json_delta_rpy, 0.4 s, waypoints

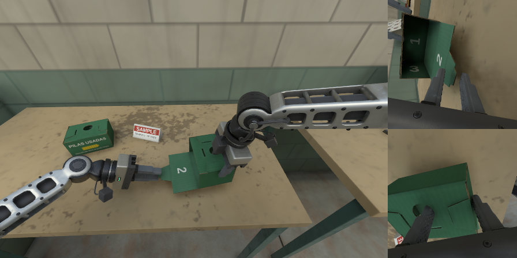R 410 -42 116, 12 21 -97, -95 -27 -17, 61. L 392 157 51, 28 -86 -43, -13 41 -90, 25. Base. Camera 124 8 488, 75 7 -65, 9 -100 0

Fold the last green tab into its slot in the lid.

{"right": {"position": {"x": 0.3, "y": -0.1, "z": -8.1}, "grip": 0.47}, "left": {"position": {"x": 0.5, "y": -4.0, "z": -4.8}, "rotation": {"roll": 17.0, "pitch": 5.2, "yaw": 0.8}, "grip": 0.00}}
